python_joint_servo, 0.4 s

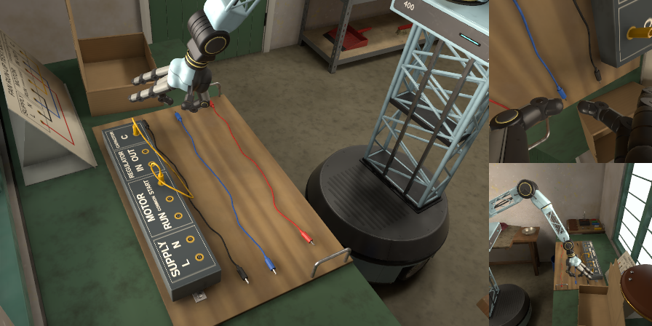R joints 1 59 -17 93 -6 15 29, 806 -249 72, 19 -31 -93, 82 -47 33, 22, tips 0 -24 158, 30 122 159, 0 22 160, -30 124 157. Torso joints 615. Camera 1213 660 847, -42 -57 -71, -84 53 7
arm.servo_j([0.015, 1.030, -0.305, 1.618, -0.102, 0.270, 0.501])
arm.gripper.move(0.022)
arm.move_thumb(0.000, -0.024, 0.158)
arm.move_index(0.030, 0.122, 0.159)
arm.move_middle(0.000, 0.022, 0.160)
arm.move_ring(-0.030, 0.124, 0.157)
torso.move(0.615)

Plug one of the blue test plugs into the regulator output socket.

arm.servo_j([0.074, 1.113, -0.248, 1.421, -0.166, 0.599, 0.353])
arm.gripper.move(0.023)
arm.move_index(0.030, 0.125, 0.157)
arm.move_ring(-0.030, 0.125, 0.157)
